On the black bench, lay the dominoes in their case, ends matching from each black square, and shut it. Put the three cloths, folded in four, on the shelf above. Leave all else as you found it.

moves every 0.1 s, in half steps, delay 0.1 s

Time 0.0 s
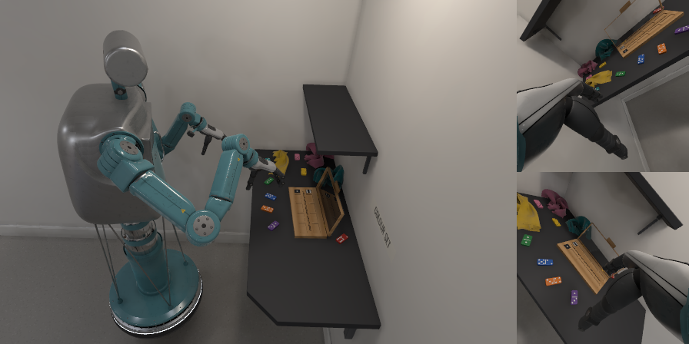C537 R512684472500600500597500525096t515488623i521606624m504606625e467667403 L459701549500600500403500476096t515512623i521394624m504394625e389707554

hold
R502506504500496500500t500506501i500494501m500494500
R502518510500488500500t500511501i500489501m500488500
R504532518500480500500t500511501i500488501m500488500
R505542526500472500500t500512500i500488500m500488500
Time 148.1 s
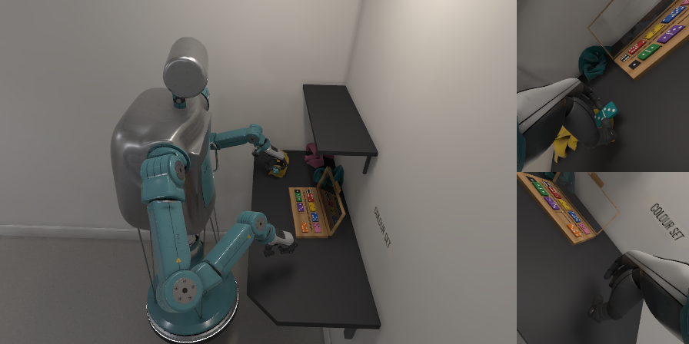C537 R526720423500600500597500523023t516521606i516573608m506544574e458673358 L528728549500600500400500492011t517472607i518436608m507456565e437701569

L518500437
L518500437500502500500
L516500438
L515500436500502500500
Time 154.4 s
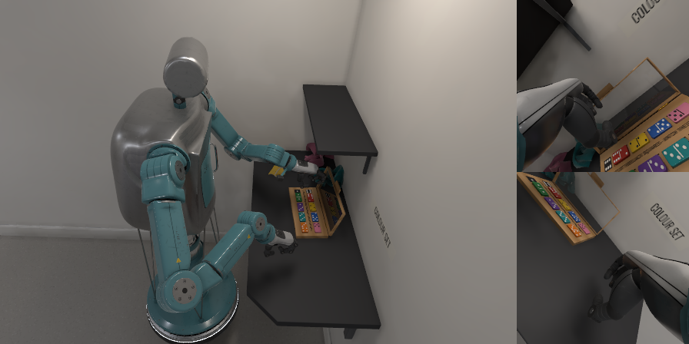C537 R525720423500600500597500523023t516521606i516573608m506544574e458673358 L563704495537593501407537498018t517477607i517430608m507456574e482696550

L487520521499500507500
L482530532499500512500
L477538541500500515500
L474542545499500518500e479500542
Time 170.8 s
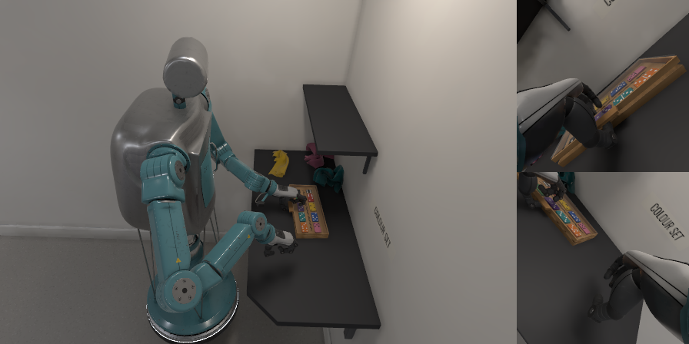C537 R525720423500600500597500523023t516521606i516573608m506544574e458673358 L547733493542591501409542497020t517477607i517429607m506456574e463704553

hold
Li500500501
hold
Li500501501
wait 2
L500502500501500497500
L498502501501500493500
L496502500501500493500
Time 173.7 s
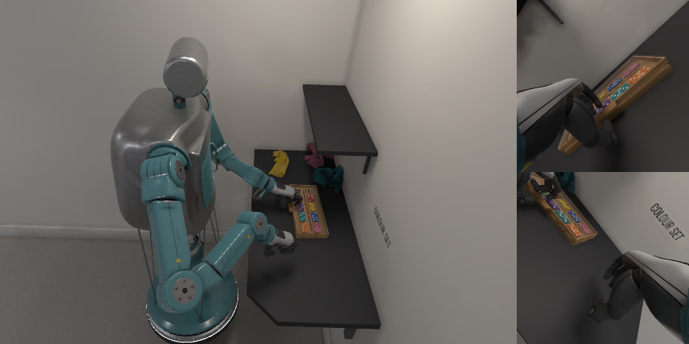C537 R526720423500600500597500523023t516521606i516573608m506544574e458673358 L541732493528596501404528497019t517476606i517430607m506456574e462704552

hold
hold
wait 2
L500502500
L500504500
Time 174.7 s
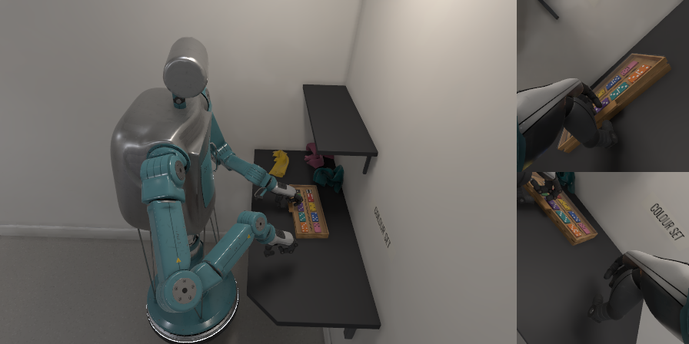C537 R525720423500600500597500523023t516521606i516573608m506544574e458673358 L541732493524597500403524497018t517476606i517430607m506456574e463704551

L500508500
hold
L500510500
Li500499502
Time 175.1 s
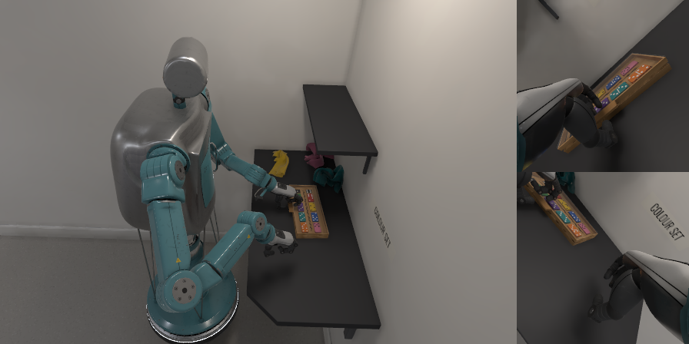C537 R525720423500600500597500523023t516521606i516573608m506544574e458673358 L541733493525597500403525497018t517476606i517430607m506456574e463704551

L500500500500500500500
hold
L500504500501500502500
L500504500
Li499499501
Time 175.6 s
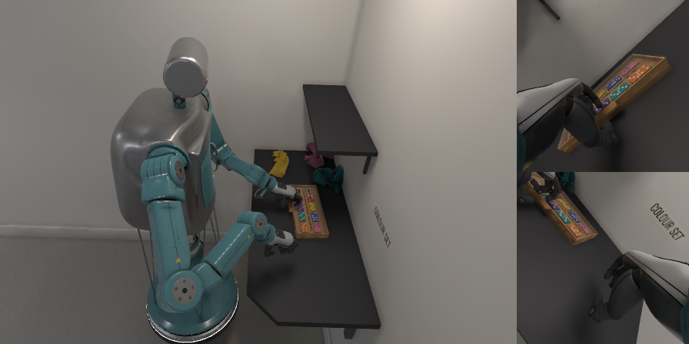C537 R525720423500600500597500523023t516521606i516573608m506544574e458673358 L541732493525597500403525497018t517476606i517430608m506456574e463704551

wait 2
Li499498501
L500506500
L500508500
hold
L500510500
hold
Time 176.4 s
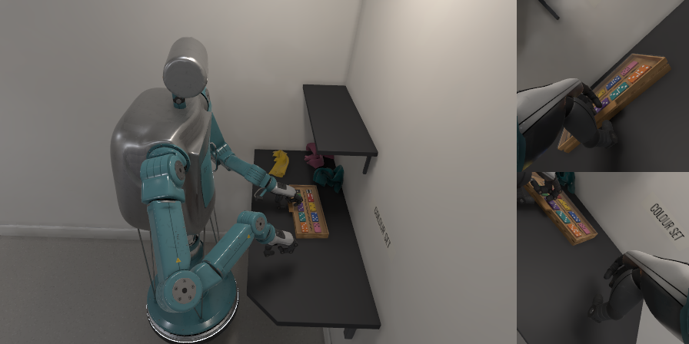C537 R525720423500600500597500523023t516521606i516573608m506544574e458673358 L541732493525597500403525497019t517476606i517429607m506456574e463704551

L500510500
L500512500i499499502
hold
L500512500
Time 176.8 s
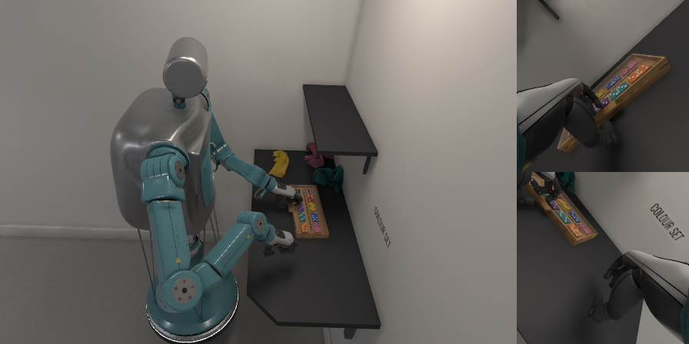C537 R525720423500600500597500523023t516521606i516573608m506544574e458673358 L541733493525597500403525497019t517476606i517429607m506456574e462704551

L500510500
hold
L500512500
L500514500
hold
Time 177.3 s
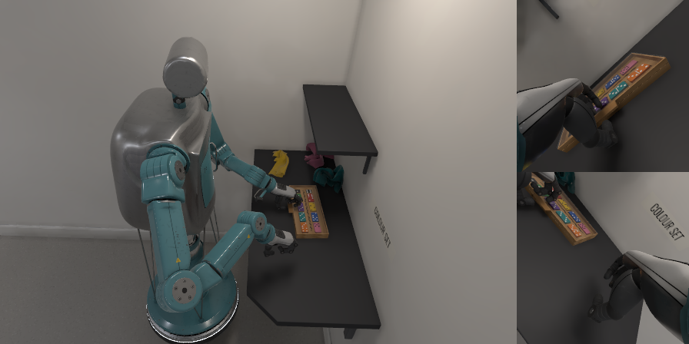C537 R525720423500600500597500523023t516521606i516573608m506544574e458673358 L541734493525597500403525497019t517476606i517429607m506456574e462704551

L500514500
L500516500
L498518501
Li499499503
hold
Li499499504
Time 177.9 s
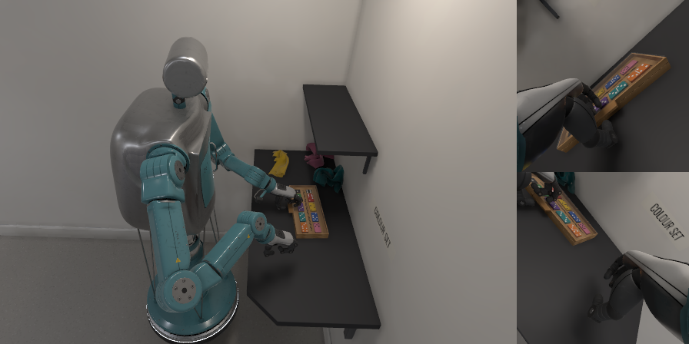C537 R525720423500600500597500523023t516521606i516573608m506544574e458673358 L541734493526597500404526496019t517476606i517429607m506456574e462704551

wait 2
L498510501i499499504
L499496503t500501500i499498504
L500482509t500503500i499496503
L499468518502498504500i499496502
L497464532500494504500i500499498
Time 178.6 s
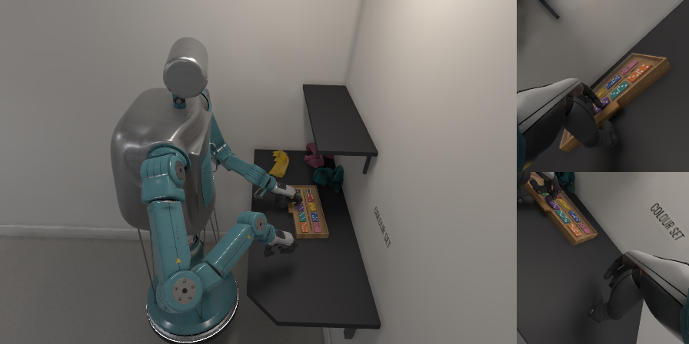C537 R526720423499600500597501523023t516521606i516573608m506544574e458673358 L541732494525597500403525497020t517477606i516428610m506456574e462704551

L495474544500488504500
L495484553499486507500i501501497
L494490560499486507500e494494531
L493494562499484507500e493494534
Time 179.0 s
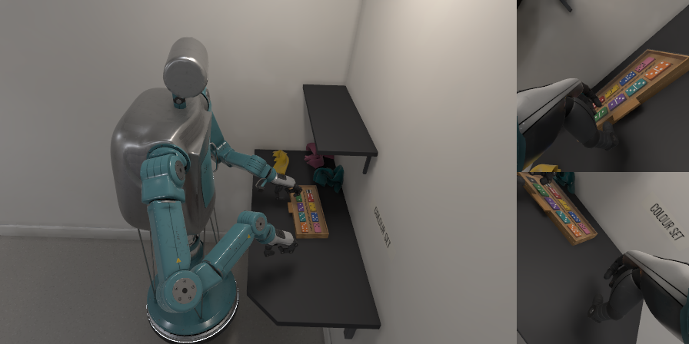C537 R526720423500600500597500523023t516521606i516573608m506544574e458673358 L540726502521598502403521490023t517479606i516427608m506456574e462704555

L493494562499484507500
L493494562501484506500
L492494561501486506500
L493494562500486509500
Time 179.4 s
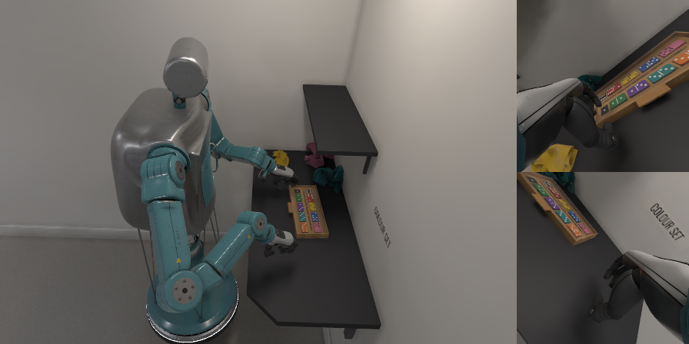C537 R525720423500600500597500523023t516521606i516573608m506544574e458673358 L538725516516599503404516478023t517479606i517427607m506456574e459702562

L495492562500484509500
L493494562499484507500
L492494561499484507500
L494494555501486506500e494488527
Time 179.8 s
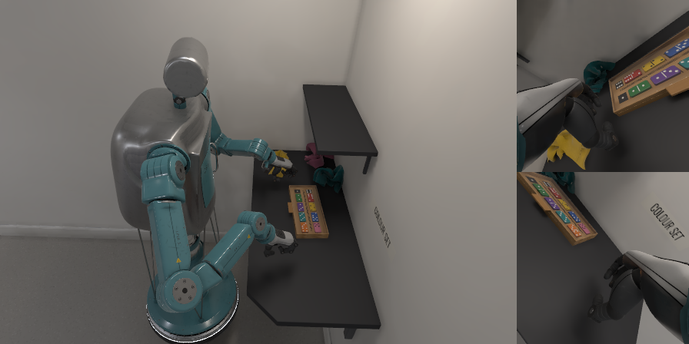C537 R526720423500600500597500523023t516521606i516573608m506544574e458673358 L536723529510599503406510468023t517479606i517427607m506456574e457701567

L496496541500490504500e497490523
L498498525499494503500
hold
hold
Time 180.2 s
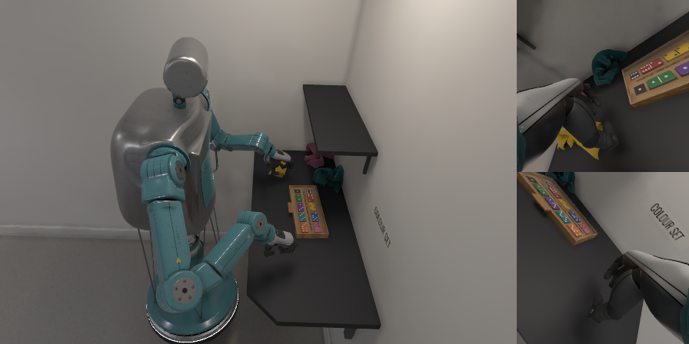C537 R525720423499600500597501523023t516521606i516573608m506544574e458673358 L535722538506600503408507460023t517479606i517427607m506456574e456699572

L500500500
Lt500501502i499499503m500501501
Lt501506510i499492512m499499514
Lt501517517i501479517m498484537
Lt499527515i503474513m498460547
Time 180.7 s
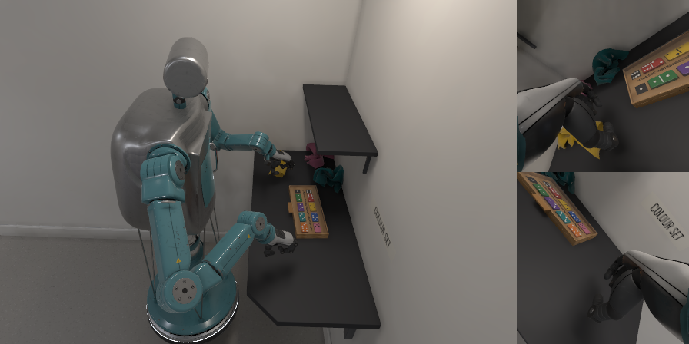C537 R526720423500600500597500523023t516521606i516573608m506544574e458673358 L535722539506600503408507460025t517481609i516424612m506457578e456699572

Lt500526508i505478505m499445535
Lt499517501i504489500m500453515
Lt498507499i503496499m500472502
hold
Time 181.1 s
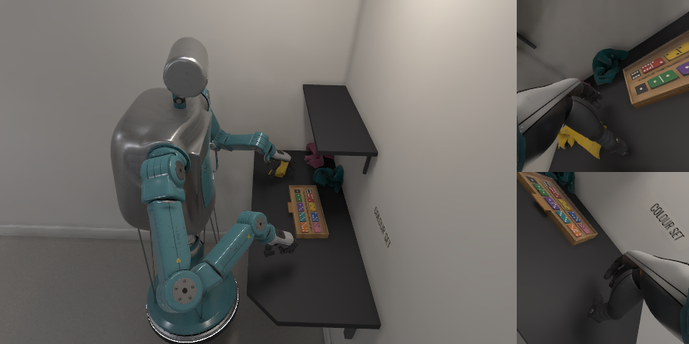C537 R526720423500600500597500523023t516521606i516573608m506544574e458673358 L535722539506600503408507460094t517510624i520395624m504406626e456699572

Li500502501m500499500
L494500507t500495501i500508501m500508500
L483498516501500502500t500489501i500513501m500512500
L467496530499500503500t500485501i500513500m500511500
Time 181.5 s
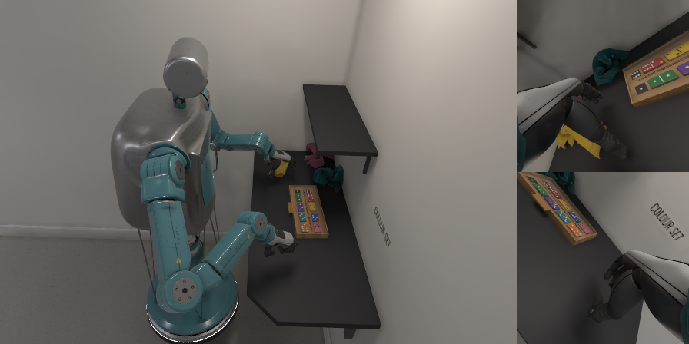C537 R526720423499600500597500523023t516521606i516573608m506544574e458673358 L535722539506600503408507460096t515511623i521398625m504398626e455699572

L455494542498500505500t500487500i500511500m500512500
L448494550496500506500t500489500i500504500m500510500
L449494552496500506500t500495500i500505500m500505500
L454494545t500495500
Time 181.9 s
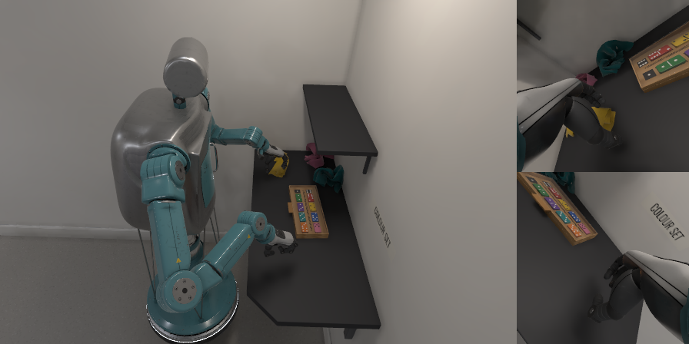C537 R526720423500600500597500523023t516521606i516573608m506544574e458673358 L526721547503600502408503460067t515494624i521412626m504413626e446695580

L465496533499498503500t500485499i500511499m500504499
L479498521t500498500i500502500m500502500
L493500508501500502500t500502500i500499500m500501500
hold
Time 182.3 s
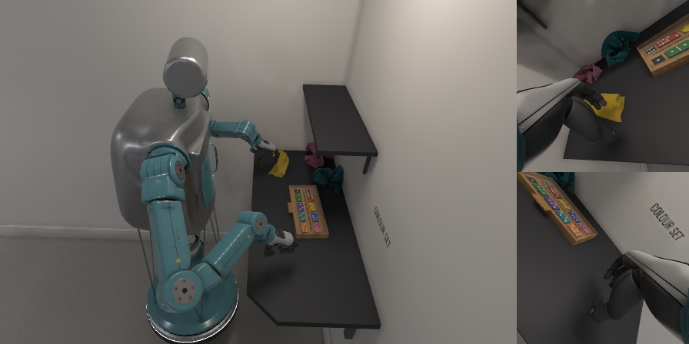C537 R525720423500600500597500523023t516521606i516573608m506544574e458673358 L518720555501600500409501460050t515484624i521420625m504417625e437690587

Lt500504500
Lt499500500i500501500m500501500
L501504502500504500500t500494500i500507500m500506500
L503508503498510501500t500488500i500512500m500512500
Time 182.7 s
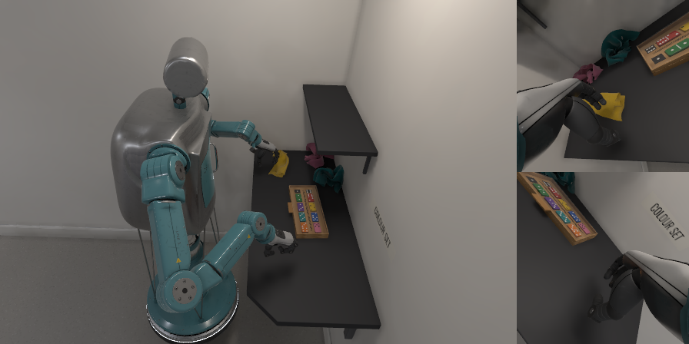C537 R525720423500600500597500523023t516521606i516573608m506544574e458673358 L518720555500600501408501460058t515490624i521417625m504417625e437690587

L508516503498518501500t500488500i500511500m500512500e495478524
L512522501500526500500t501489498i500506499m500503499
L512526503500532500500t500501500i500501500m500501500
L512528503498534501500t500500499i500501500m500501500
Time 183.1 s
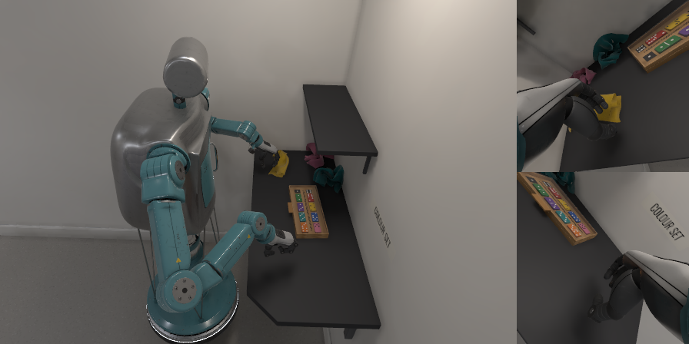C537 R526720423500600500597500523023t516521606i516573608m506544574e458673358 L520724555500600500403500475033t516476624i521429625m504427625e437686591

L511530504498528501500t501487497i500510498m500507499
L508532503500522500500t500499500i500501500m500502500
L505532502500514500500t500493499i500505499m500503499
L502528499t499507502i500495501m500498501
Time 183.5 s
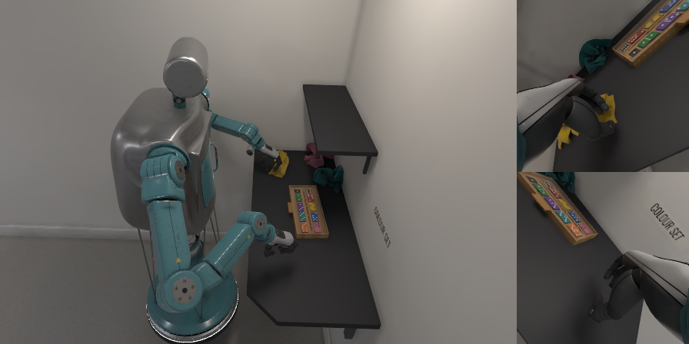C537 R526720423500600500597500523023t516521606i516573608m506544574e458673358 L522731556499600500400499494025t516472623i521433624m504431625e437681595

L500518500i500497501
hold
L500502500
hold
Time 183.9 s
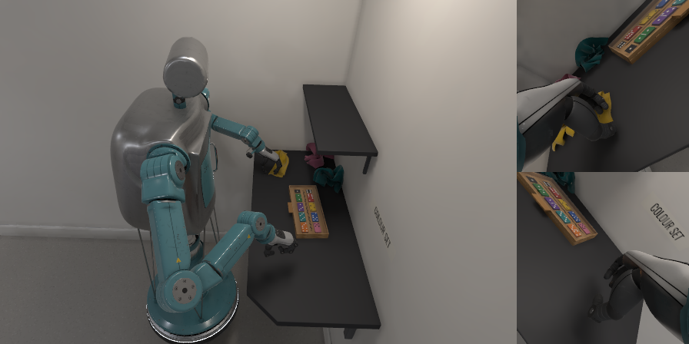C537 R525720423500600500597500523023t516521606i516573608m506544574e458673358 L522734556499600500400499495033t515477624i521429625m504429625e436682595

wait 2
L500502500
L500504500
L500504500
L500504500
L500506500
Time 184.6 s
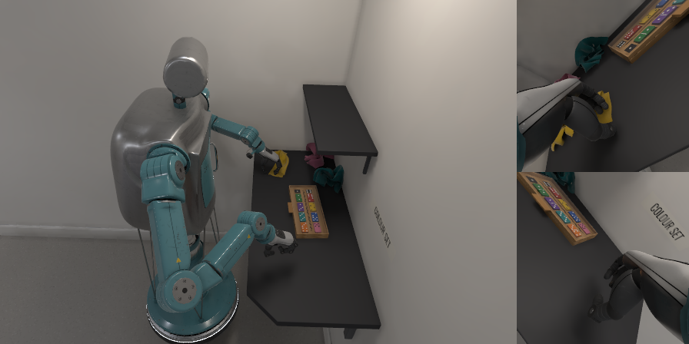C537 R525720423500600500597500523023t516521606i516573608m506544574e458673358 L522734556500600500400500495033t515477624i521430625m504429625e436682595

hold
L498506501500500500500
Lt500499500m500501500
L498504501t500496500i500501500
Lt501488498i500507499m500504499
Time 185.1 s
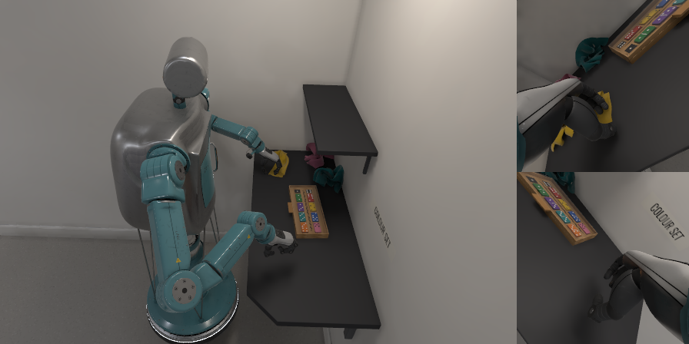C537 R525720423500600500597500523023t516521606i516573608m506544574e458673358 L522735556500600500400500495032t515477624i521430625m504430625e436682594

Lt502479495i499513497m500506498
Lt502478493i499515496m500508498
Lt502479492i499514496m500509498
L500502500t501489496
